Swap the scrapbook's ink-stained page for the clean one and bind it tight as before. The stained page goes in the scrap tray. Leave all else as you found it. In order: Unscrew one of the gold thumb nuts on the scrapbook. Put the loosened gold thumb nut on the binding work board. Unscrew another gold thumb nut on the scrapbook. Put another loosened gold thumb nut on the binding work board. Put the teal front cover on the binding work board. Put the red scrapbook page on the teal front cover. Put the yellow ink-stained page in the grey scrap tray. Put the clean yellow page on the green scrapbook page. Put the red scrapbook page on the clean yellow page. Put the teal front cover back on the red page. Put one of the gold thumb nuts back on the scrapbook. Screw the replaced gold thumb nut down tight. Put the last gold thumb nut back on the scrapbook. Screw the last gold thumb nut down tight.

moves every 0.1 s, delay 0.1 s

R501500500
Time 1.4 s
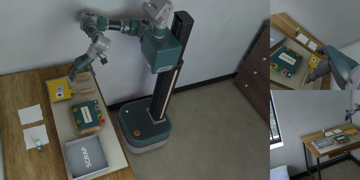C550 R456746476501600500408500462096t515488623i521606624m504606625r487607622l472604602e455723562

R501498500
R501494499e500495500
R502488499e500489499
R502483499e500483500
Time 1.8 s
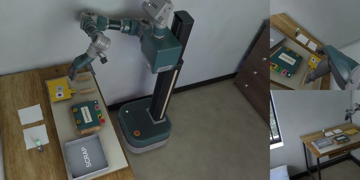C550 R456745476501600500408501462096t515488623i521606624m504606625r487607622l472604602e455722562

R502478500e500480500
R501474500e500477500
R501474500e500476500
R502476499e500477500
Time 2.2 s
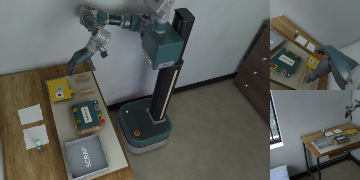C550 R456733476501600500408501462096t515488623i521606624m504606625r487607622l472604602e455711562

R502478499e500479500
R501480499e500481500
R501481500e500482500
R501481500e500482500
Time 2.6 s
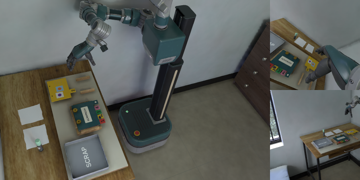C550 R456725476501600500408501462096t515488623i521606624m504606625r487607622l472604602e455702562

R502481500e500482500
R502482499e500482500
R502482499e500483500
R501483499e500484500
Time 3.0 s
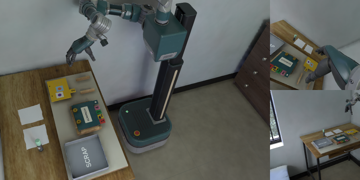C550 R456717476501600500408501462096t515488623i521606624m504606625r487607622l472604602e455694562

R501483499e500485500
R501485500e499486500
R502481500e499482500
R502477500e500478500
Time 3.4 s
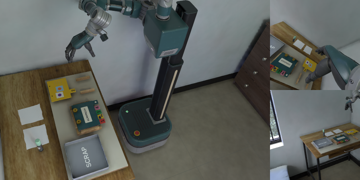C550 R456710476501600500408501462096t515488623i521606624m504606625r487607622l472604602e455687562

R502478499e500479500
R502481499e500481500
R501482499e500482500
R501485499e499484500
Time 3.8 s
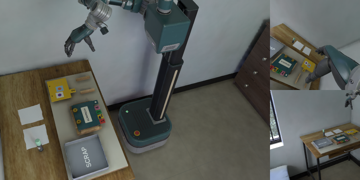C550 R456702476501600500408501462096t515488623i521606624m504606625r487607622l472604602e455680562

R502490500e499489501
R502496500
hold
hold
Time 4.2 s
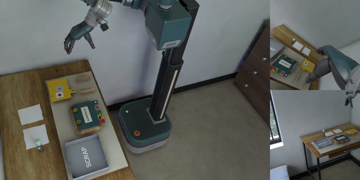C550 R456699476501600500408500462096t515488623i521606624m504606625r487607622l472604602e455675562

hold
hold
B500503504
B498512514
B496525528
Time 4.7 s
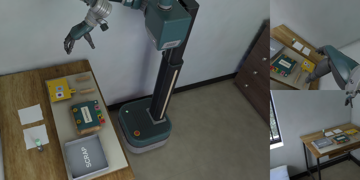C550 R456698476501600500408501462096t515488623i521606624m504606625r487607622l472604602e455675561

B494537541
B492546552
B490553561
B489558566
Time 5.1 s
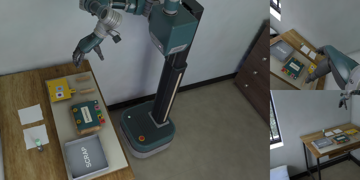C550 R475699447501600500414501450096t515488623i521606624m504606625r487607622l472604602e465675526

B489560568
B489559567
B489555564
B490549557
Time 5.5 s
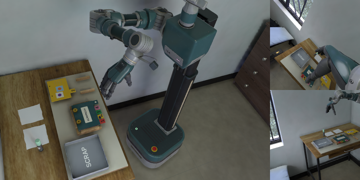C550 R511698409501600500425501433096t515488623i521606624m504606625r487607622l472604602e485675486

B492541548
B495531536
B497520523
B499508509
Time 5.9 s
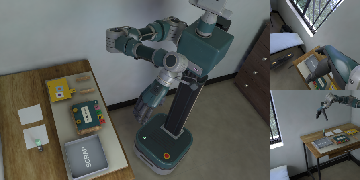C550 R540698389500600500435500424096t515488623i521606624m504606625r487607622l472604602e500675465

hold
hold
B500501501
Ri501500500r500492501l500499501
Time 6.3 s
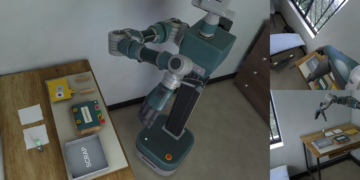C550 R539698389501600500435501424096t515488623i521606624m504606625r487607622l472604602e500675465

Ri502500500m501500500r500462496l502480507
Ri502500500m502500500r502437471l505448498
Rm502500500r502447450l507438471
Rr502474451l505459452
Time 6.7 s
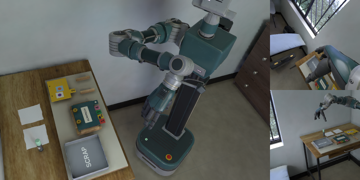C550 R541698388501600500436501424096t515488623i523605624m505606625r488553606l475566607e500675464

Rr501495473l502486462
Rl500500482
hold
R502500500r500500498l501500498
